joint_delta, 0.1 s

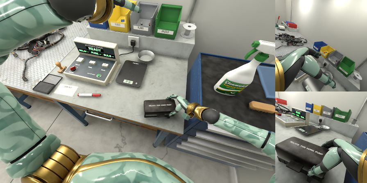R joints 85 50 67 106 51 15 -104, 430 -64 57, -8 55 -83, 96 28 9, 73, tips 13 -4 104, 18 81 105, 3 81 105. L joints 152 40 75 101 78 82 -35, 463 153 470, 78 -44 -45, -46 -88 6, 81, tips 13 10 103, 18 -89 104, 3 -89 105. Torso joints 725. Camera 126 19 596, 54 15 -83, 27 -96 0

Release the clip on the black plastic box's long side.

R541480456488555488483485t499523501i499485501m500493500 L500500500500500500499500
